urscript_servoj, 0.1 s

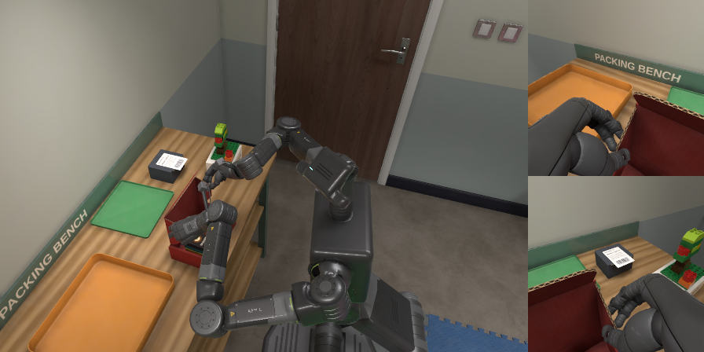R joints 83 57 -71 133 40 -102 135, 516 -237 184, 50 29 -82, 51 -86 1, 8, tips 18 36 124, 24 63 127, 6 54 123, -10 43 56, -22 42 51. L joints 78 14 -66 109 26 -105 121, 561 -26 184, 36 -45 -82, -78 -62 -1, 8, tips 18 -36 124, 24 -63 127, 5 -54 123, -10 -42 56, -22 -42 51. Torso joints 254. Base. Camera 170 804 1311, 9 -70 -70, -99 -15 2
servoj([1.4531, 1.0008, -1.2350, 2.3195, 0.6992, -1.7808, 2.3592]) # right
rq_move(235) # right
set_thumb([0.018, 0.036, 0.124]) # right
set_index([0.024, 0.063, 0.127]) # right
set_middle([0.006, 0.054, 0.123]) # right
set_ring([-0.010, 0.043, 0.056]) # right
set_little([-0.022, 0.042, 0.051]) # right
servoj([1.3535, 0.2506, -1.1587, 1.9069, 0.4585, -1.8271, 2.1203]) # left
rq_move(235) # left
set_thumb([0.018, -0.036, 0.124]) # left
set_index([0.024, -0.063, 0.127]) # left
set_middle([0.005, -0.054, 0.123]) # left
set_ring([-0.010, -0.042, 0.056]) # left
set_little([-0.022, -0.042, 0.051]) # left
set_torso([0.254])
set_base([0.000, 0.000, 0.0000])

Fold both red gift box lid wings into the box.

servoj([1.4479, 0.9916, -1.2421, 2.3319, 0.6845, -1.7786, 2.3770]) # right
rq_move(214) # right
set_thumb([0.015, 0.031, 0.124]) # right
set_index([0.024, 0.063, 0.125]) # right
set_middle([0.006, 0.061, 0.124]) # right
set_ring([-0.010, 0.042, 0.060]) # right
set_little([-0.022, 0.041, 0.054]) # right
servoj([1.3465, 0.2471, -1.1637, 1.9138, 0.4520, -1.8200, 2.1235]) # left
rq_move(225) # left
set_thumb([0.017, -0.033, 0.123]) # left
set_index([0.023, -0.062, 0.126]) # left
set_middle([0.006, -0.057, 0.123]) # left
set_ring([-0.011, -0.042, 0.056]) # left
set_little([-0.021, -0.041, 0.051]) # left
